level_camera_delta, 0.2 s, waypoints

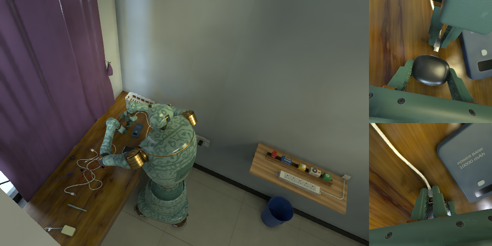R -243 1840 1322, -16 97 -18, 78 1 -63, 10. L -280 1849 1278, 29 88 37, 79 0 -62, 63. Base. Camera 2120, 10 80 60, 99 -12 0

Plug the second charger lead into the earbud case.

R497503498500501500495 L500510500499500501490 B500500500
